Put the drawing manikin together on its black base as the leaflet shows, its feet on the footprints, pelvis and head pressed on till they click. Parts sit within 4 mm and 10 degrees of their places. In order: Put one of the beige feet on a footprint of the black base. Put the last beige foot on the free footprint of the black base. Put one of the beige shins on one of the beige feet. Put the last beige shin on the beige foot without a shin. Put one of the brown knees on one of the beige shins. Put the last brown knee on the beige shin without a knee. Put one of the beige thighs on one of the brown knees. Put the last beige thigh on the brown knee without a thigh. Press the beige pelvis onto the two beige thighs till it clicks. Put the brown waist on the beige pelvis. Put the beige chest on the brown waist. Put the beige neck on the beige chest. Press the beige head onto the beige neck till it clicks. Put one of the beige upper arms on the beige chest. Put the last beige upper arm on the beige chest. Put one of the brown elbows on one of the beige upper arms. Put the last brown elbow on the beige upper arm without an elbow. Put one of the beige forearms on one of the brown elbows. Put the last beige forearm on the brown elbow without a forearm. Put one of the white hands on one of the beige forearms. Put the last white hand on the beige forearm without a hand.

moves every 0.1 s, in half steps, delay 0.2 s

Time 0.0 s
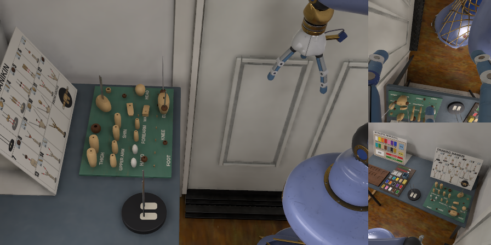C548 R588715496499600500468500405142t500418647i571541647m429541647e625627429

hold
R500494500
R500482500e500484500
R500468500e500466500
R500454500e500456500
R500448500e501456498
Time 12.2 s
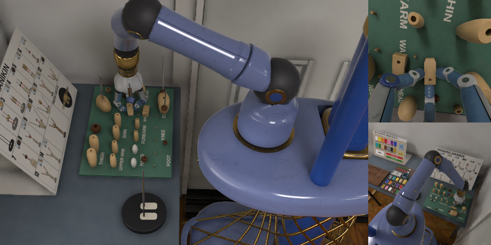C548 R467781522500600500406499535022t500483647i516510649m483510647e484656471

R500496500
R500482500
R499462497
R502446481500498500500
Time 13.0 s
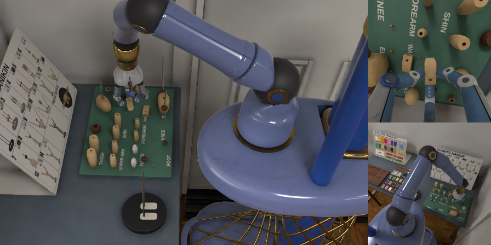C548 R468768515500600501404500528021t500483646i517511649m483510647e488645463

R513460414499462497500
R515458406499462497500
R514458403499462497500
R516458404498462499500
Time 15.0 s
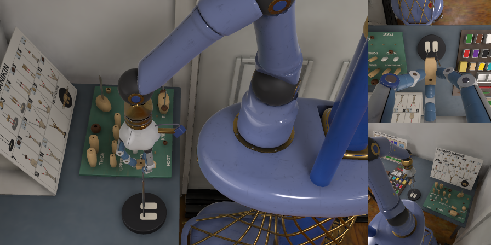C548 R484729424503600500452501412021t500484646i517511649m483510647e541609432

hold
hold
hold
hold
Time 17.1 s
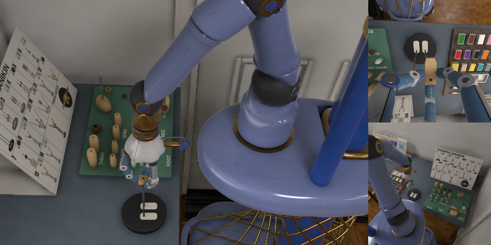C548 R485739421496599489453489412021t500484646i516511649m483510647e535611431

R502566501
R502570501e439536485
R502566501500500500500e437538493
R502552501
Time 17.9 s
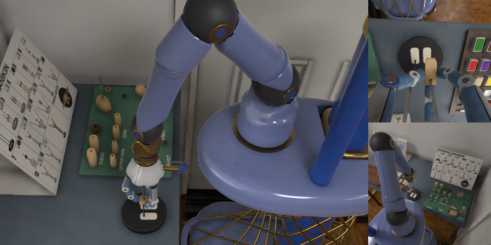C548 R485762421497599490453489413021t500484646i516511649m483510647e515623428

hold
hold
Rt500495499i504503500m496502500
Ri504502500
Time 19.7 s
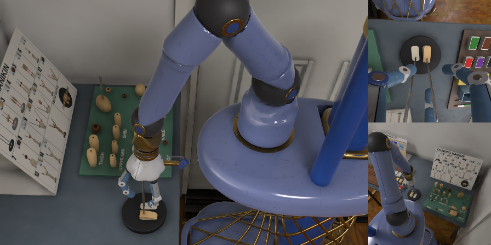C548 R485751421496599489453489413061t500461647i533519647m467519647e528615429

R506414534502500496500t500482500i516510500m483510500
R512438565503502493500t500482499i516509499m483509499
R517470592504502491500t500481500i516509499m483509499
R519494601504502491500t500488500i513507499m487507499
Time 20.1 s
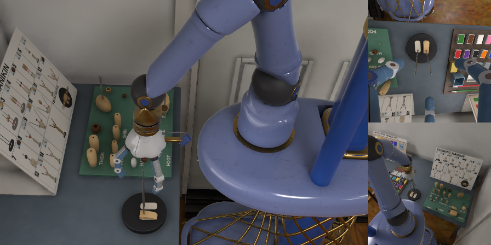C548 R486731426497599489453489413106t500439647i552531648m448530647e542607440

R521506607504502491500t500491500e493500519
R521506609504502491500m497502500e488502512
R523506608506502492500t500499500e482502511
R522506609506502492500e475504511
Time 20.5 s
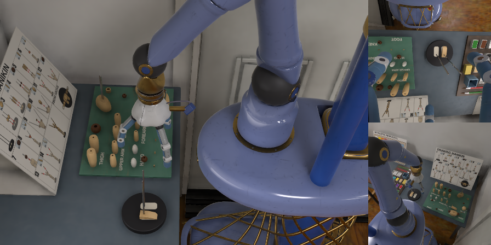C548 R490729447503600491451494413140t500422647i567539647m433539646e542606446

R521506609504502491500e467508509
R521506609504504491500e461512508
R522506609506504492500e456514510
R521506609506502492500e449516514
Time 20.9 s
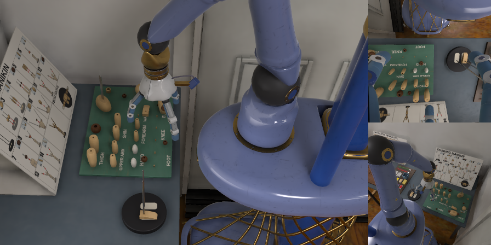C548 R495730469508599493449498414140t500422647i567539646m432539647e536607448

R522508609506502492500e445520519
R521508609506502492500e443524524
R521506609506502492500e444526531
R521506609506502492500e443530538
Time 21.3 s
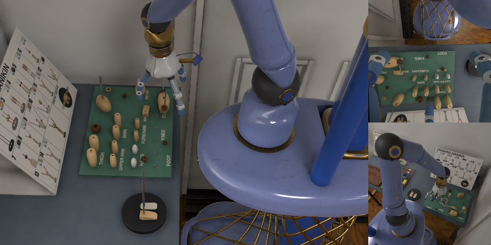C548 R499732492514599496447504415140t500422647i567539646m432539647e525611452

R519516601506502492500
R517530587503502493500
R513548559
R506562529503500499500
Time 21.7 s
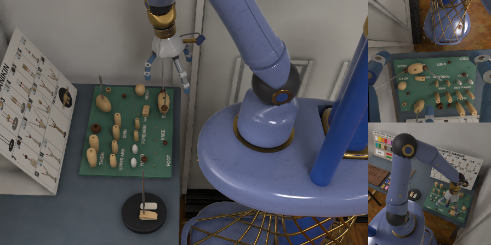C548 R503734513520598498446509416140t500422647i567539646m432539647e513618462

R502568510
R501570503e461540522
R502572501
R500570500
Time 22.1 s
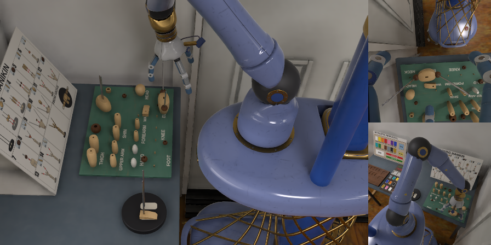C548 R504747519521598498446510416140t500422647i567539646m432539647e504627468

R500570500
R500568500
R500560500
R500546500502500501500
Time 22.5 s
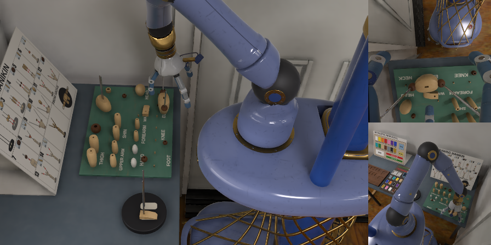C548 R504763519521598498446510416140t500422647i567539646m432539647e497636475

R500524500
hold
R500500500
hold
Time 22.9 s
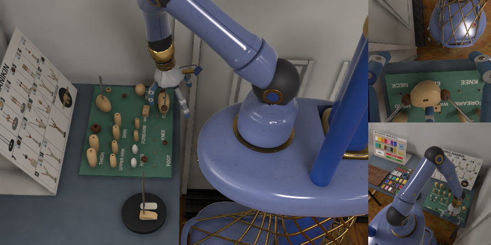C548 R504771519521598499446511416140t500422647i567539646m432539647e495640478

hold
hold
R502512501
R504526502
R501530503
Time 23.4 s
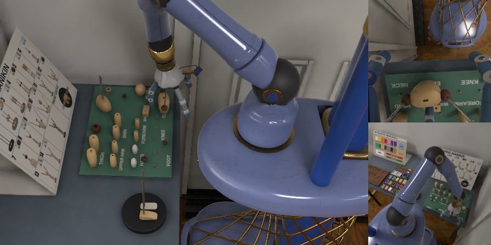C548 R504771519521598499446511416140t500422647i567539646m432539647e495640479

R497526503e489522510
R489516506e489518504
R485506509e492510498
R482498510e495506497
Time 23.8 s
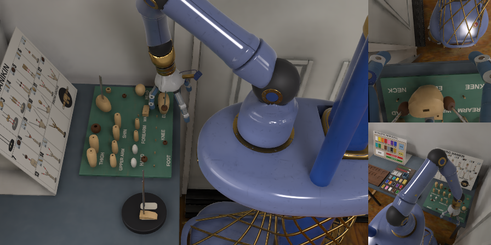C548 R504777520521598499446511417140t500422647i567539646m432539647e493645481

R482498510e495506497
R482500510e495508497
R484500510e495508497
R491494505
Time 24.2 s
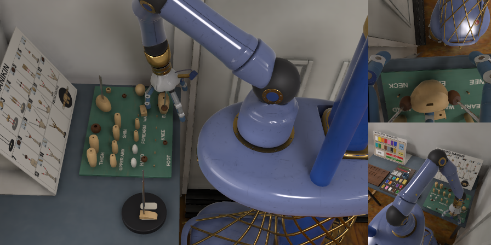C548 R500777522521598499446510416140t500422647i567539646m432539647e492646480

R499488502
R503478499
R501472498
R500480500
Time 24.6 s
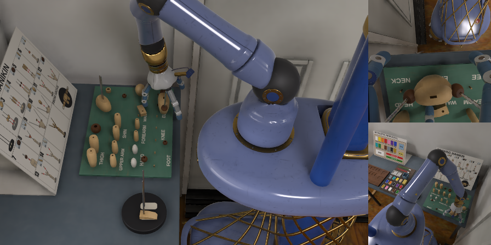C548 R499775523521598499446510416140t500422647i567539646m432539647e492645479

R500492500
hold
hold
R500486500t500506500i495497500m505497500
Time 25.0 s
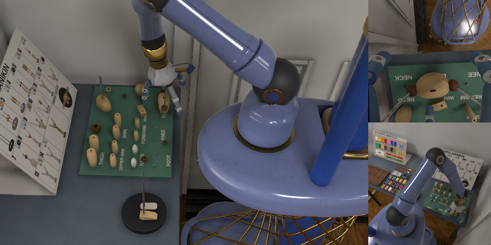C548 R499772523521598499446510416140t500422647i567539646m432539647e493643478

R500474500t500512500i490494500m510495500
R500464500t500512500i490494500m510494500
R500460500t500508500i490494500m510495500
R500452500t500505500i490494500m510494500
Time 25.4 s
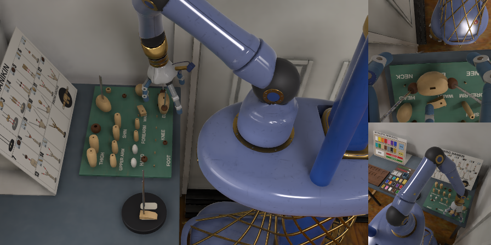C548 R499769523521598499446510416124t500431647i560535647m439535647e495640477

R500444500t500504500i489494500m510494500e518468475
R500438500t500505500i490494500m510494500e521466472
R498438499t500507500i490494500m510494500e523466473
R498438499t500508500i490494500m510494500e525468474
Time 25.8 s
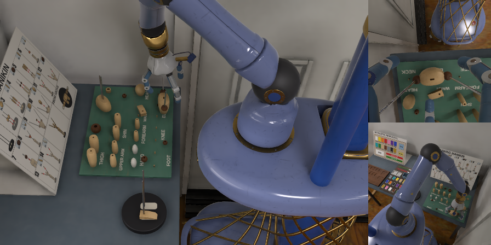C548 R499758523520598499446510416100t500438647i548528647m451528647e499633472

R495438497t500509500i490494500m510494500e524470476
R486442496499500502500t500509500i490494500m510494500e525470479
R476444495499502506500t500508500i489494500m511494500e526472481
R470448493500504509500t500510500i489494500m511494500e526474481
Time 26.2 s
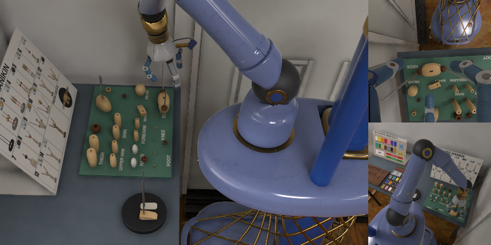C548 R498745522520598499446510416076t500448647i537521647m462522647e505626467

R467456491500504509500t500512500i489494500m511494500
R459472490500504513500t500512500i495497500m505497500
R450492488501504516500t500513500i496498500m505497500
R450504488501504516500t500507499m502499499
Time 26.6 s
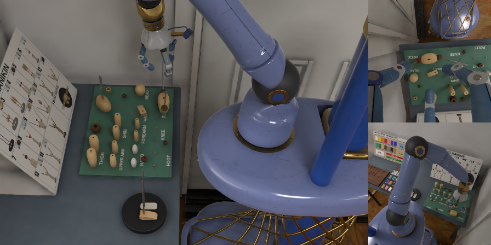C548 R491734521514599499444507418049t500461647i525514647m475515647e510621464

R457512489502504514500i493496498m508496498
R467522491501504512500t500503500i499499500m501499500
R477532494t500502499i498499499m501499499
R484538497500502504500t500507498i494496497m506496497
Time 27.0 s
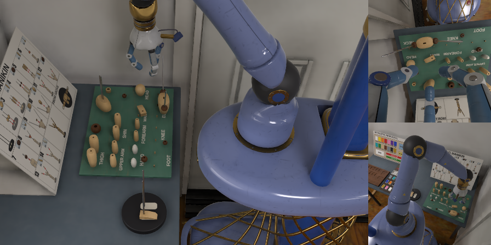C548 R481736518503600500441502419036t500470646i520512646m480512646e509621464

R490538498t500503500i502501500m498501500
R495538497t500503500i497498499m504498499e479520508
R496540498t500499501i505503502m495503502e478522510
R496542498t500500501e481522513
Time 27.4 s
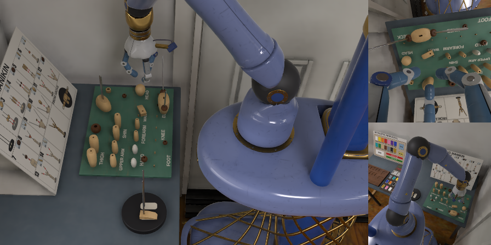C548 R478744517501600500440500420029t500475646i518510645m482510645e505625466

R500540500e483520514
R500540500e483520514
R500540500e484522517
R500542500e484522517
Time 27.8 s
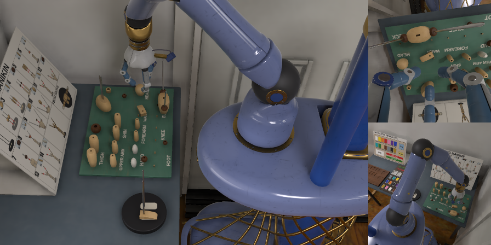C548 R478752517501600500440500420034t500475647i522512646m478512646e501630468

R500540500e485522517
R500540500e485522517
R500540500e485524517
R500540500e485524517
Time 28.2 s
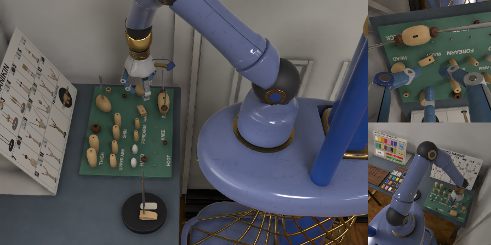C548 R477761517501600500440500420035t500475647i522513646m478513646e497635472

R500540500e487524518
R500536500e490522517
R502532501e491520516
R500526500e491516514
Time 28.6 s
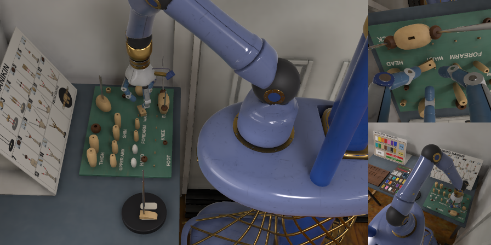C548 R477770517501600500440500420035t500475647i522513646m478513646e494640475

R500524500e494514513
Re498510510
R500504500
hold
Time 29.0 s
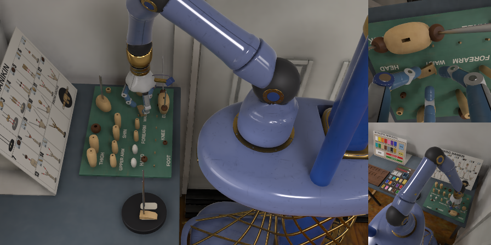C548 R478776517501600500439500420035t500475647i522513646m478513646e493643478

hold
R500500500
hold
R500502500
R502512501
R502522501499498502500
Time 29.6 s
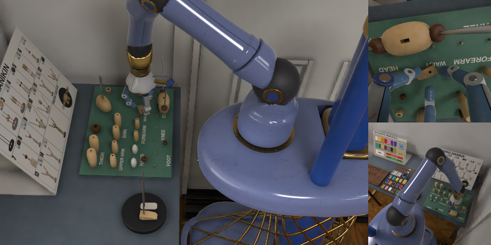C548 R477776517500600500439500420035t500475647i522513646m478513646e493643478

R502524501
R500518500
R500510500
hold
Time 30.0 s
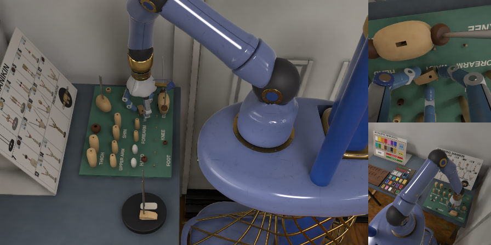C548 R478780517500600499440499420035t500475647i522513646m478513646e492646481

hold
hold
Rt500506500i496498501m504498501
hold
Rt500507500i496498500
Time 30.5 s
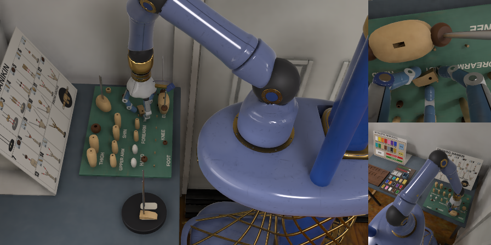C548 R478781517499600499440499420034t500476647i522512647m478513647e492646482

Ri497498500m504498501
Ri498499499m504498500
Rm504497500
Rt500502499i498499499m504496499
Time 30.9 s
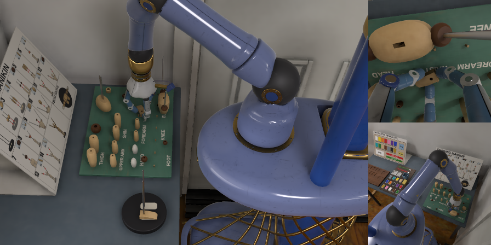C548 R478781517499600500440499420024t500482647i518510647m482511648e492646482

Rt500503498i497498499m504496499
Rt500504498i496498499
hold
Rt500505498i495498499
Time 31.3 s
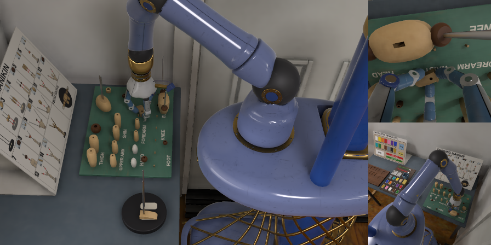C548 R478781517499600500440499420022t500482647i517510647m483510649e492646482

hold
R500498500
R500482500
R500462500
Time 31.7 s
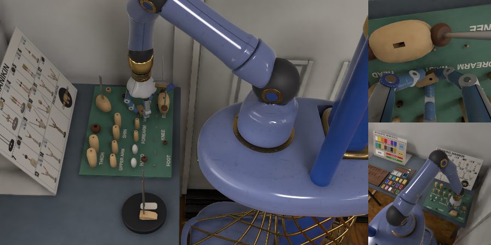C548 R478781517499600499440499420021t500483646i516510647m482510649e492646482

R500444500500504500500e511464466
R499434502500510500500
R501440503500522500500
R501452503501532498500
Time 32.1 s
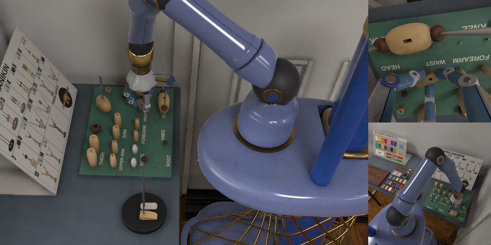C548 R478770517499600500438499422021t500483646i516510647m482510649e495639476

R500456500501538498500
R500456496502538501500
R501458487502538501500
R503460475500538500500
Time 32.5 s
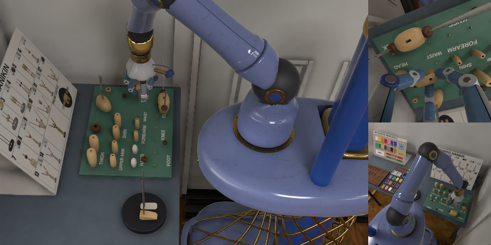C548 R478760517499600501420500440021t500483646i516510647m482510649e497634469

R501464463501538498500e510482445
R503468455501538498500e510484441
R504472444500538500500e515482439
R503474435500538500500
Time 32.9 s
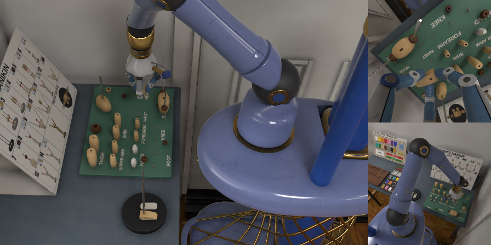C548 R478752510500600502407500464021t500483646i516510647m482510649e500629459

R505476427500538500500
R505476423500538500500
R505476421501538498500
R504478420501538498500
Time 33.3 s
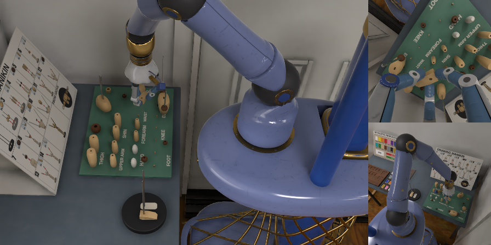C548 R480747496499600502400500492021t500483646i516510647m482510649e506624445

R504478420500538500500e536488431
R505476421500538500500e543490432
R505476421500538500500e545492435
R505478421500538500500e548496438
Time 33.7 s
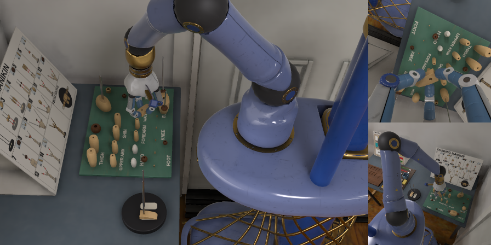C548 R481742479500600503402500519021t500483646i516510647m482510649e515621431

R504478420500538500500
R505478423500538500500
R505476423500538500500
R505476421500538500500
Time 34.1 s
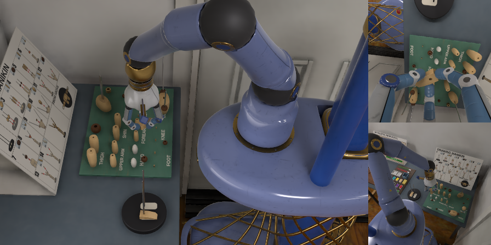C548 R482737462501600503411499546021t500483646i516510647m482510649e526620418

R504476420500538500500e555514444
R505478423498538499500
R505480427498538499500
R504482434500538500500
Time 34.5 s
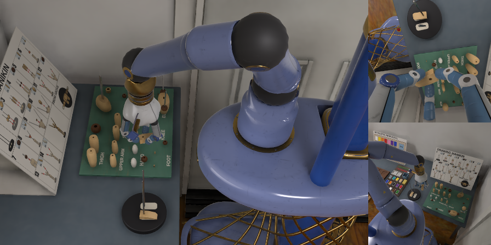C548 R484732446502600503427499568021t500483646i516510647m482510649e538623407

R503488442501536498500
R503494451500532500500
R501502459498520499500
R502508466e510516483
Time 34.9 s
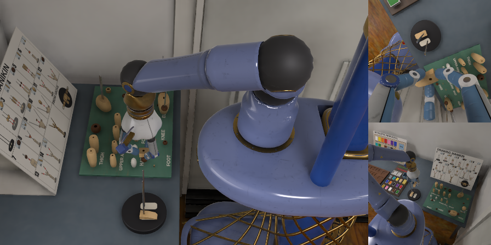C548 R485729433503600503447499585021t500483646i516510647m482510649e547626400

R500508480e506512487
Re502504496
R500500500
hold
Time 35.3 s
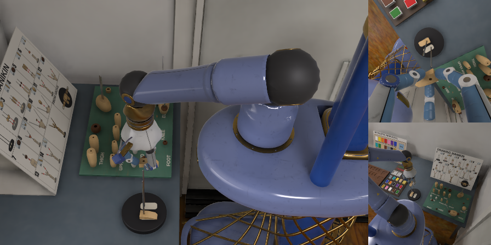C548 R485731428503600503450499586021t500483646i516510647m482510649e548629397

hold
R500508500503496503500
R499516502506494507500
R500520500508494506500
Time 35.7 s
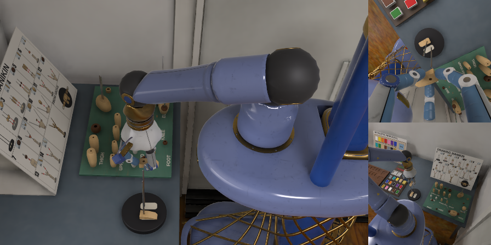C548 R485731428502600503449499586021t500483646i516510647m482510649e548629397

R498518499506494505500
R500512500
hold
hold
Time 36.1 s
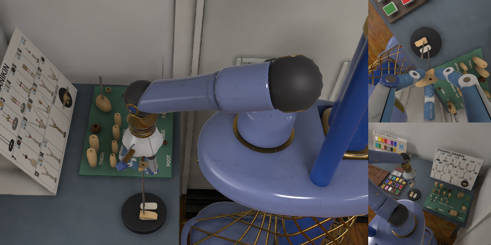C548 R485735428499600507446493584021t500483646i516510647m482510649e550631395

hold
R498506499
R496512498498502499500
R497516501
R500520500
